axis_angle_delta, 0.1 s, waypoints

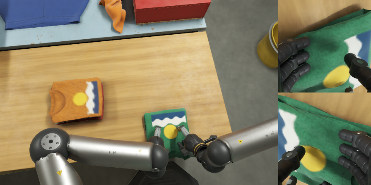R 405 -58 39, 42 16 -89, -84 -30 -45, 51, tips 0 -39 145, 23 29 146, 0 30 146, -23 28 147. L 414 62 40, 43 -15 -89, 84 -30 46, 52, tips 0 39 145, 23 -29 146, 0 -31 146, -23 -29 147. Base. Camera 360 150 913, 29 -4 -95, -11 -99 1

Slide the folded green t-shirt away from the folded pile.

right position: 0.0 0.0 -0.1; gripper: 5.2; thumb: 0.0 0.0 0.0; index: 0.0 0.1 0.1; middle: 0.0 0.1 0.0; ring: 0.0 0.2 0.1
left position: 0.0 0.0 0.0; gripper: 5.3; thumb: 0.0 -0.1 0.0; index: 0.0 0.0 0.0; middle: 0.0 0.0 0.0; ring: 0.0 -0.1 0.0
base: 0.0 0.0 0.0
